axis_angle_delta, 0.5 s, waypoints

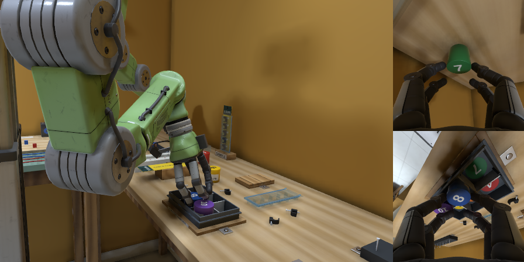R 301 -89 56, 24 -24 -94, 70 71 0, 42, tips 19 -28 147, 18 30 147, -18 18 145, -18 -17 144. L 592 695 53, 31 44 -85, -82 57 -1, 47, tips 18 31 146, 18 -32 147, -18 -31 146, -18 31 147. Base. Camera -37 -668 333, 48 86 -19, 88 -48 4

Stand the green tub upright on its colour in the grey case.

right position: 0.0 0.0 0.6; gripper: 5.5; thumb: 0.0 -0.8 0.0; index: 0.0 0.7 0.0; middle: 0.0 1.2 0.1; ring: 0.0 -1.2 0.1
left position: 0.0 0.0 -0.1; gripper: 2.9; thumb: 0.0 -0.5 -0.1; index: 0.0 0.8 -0.1; middle: 0.0 1.1 -0.2; ring: 0.0 -1.1 -0.2
base: 0.0 0.0 0.0
